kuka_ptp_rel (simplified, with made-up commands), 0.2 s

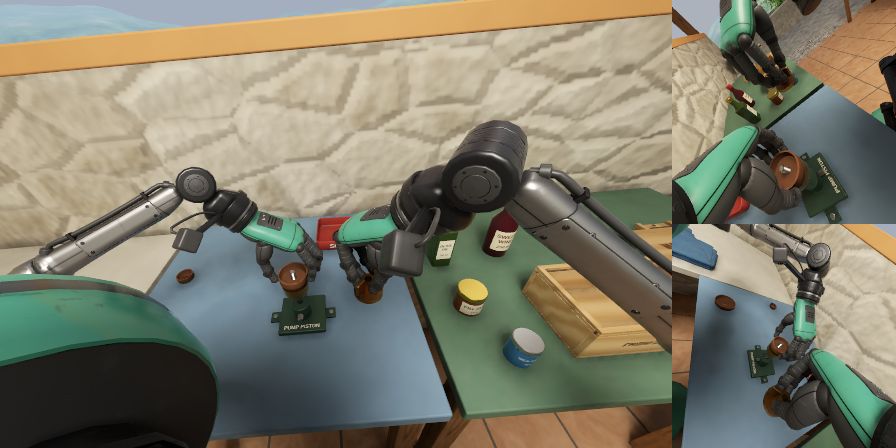R joints 74 5 -59 108 69 -86 5, 339 166 1024, 1 0 -100, 8 100 0, 10, tips 15 31 124, 21 53 126, 4 58 125, -13 51 122, -28 52 109. L joints -46 63 61 134 102 -73 -34, 330 317 958, 0 0 -100, -60 80 0, 54, tips 15 -14 125, 21 -83 126, 3 -84 126, -12 -77 122, -27 -79 109. Torso joints 236. Base. Camera 134 51 1303, 64 49 -59, 56 -83 -8

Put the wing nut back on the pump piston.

R: PTP_REL {A1 0.03, A2 -0.05, A3 0.00, A4 -0.12, A5 0.01, A6 0.00, A7 -0.05}
R: GRIP(0.0)
L: PTP_REL {A1 1.53, A2 0.62, A3 1.89, A4 -0.22, A5 1.72, A6 -2.35, A7 1.24}
L: GRIP(71.6)
L: SET_thumb({thumb_x -0.1, thumb_y 11.7, thumb_z 0.1})
L: SET_index({index_x 0.0, index_y -9.3, index_z 0.0})
L: SET_middle({middle_x 0.0, middle_y -9.3, middle_z 0.0})
L: SET_ring({ring_x 0.0, ring_y -14.6, ring_z 0.0})
L: SET_little({little_x 0.9, little_y -10.7, little_z 0.0})
